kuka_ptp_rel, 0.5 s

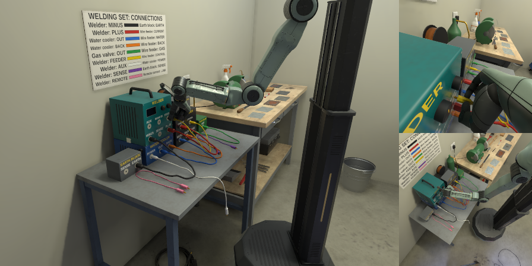R joints 0 20 82 -35 -97 124, 654 -126 999, 44 -6 -89, -48 -86 -17, 1, tips 21 41 127, 24 68 130, 8 55 75, -14 52 67. Torso joints 837. Base. Camera 450 1273 1480, 4 -93 -37, -100 -4 0

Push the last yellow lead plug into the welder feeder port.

PTP_REL {A1 0.24, A2 2.65, A3 -3.92, A4 0.11, A5 1.08, A6 0.47}
GRIP(0.0)
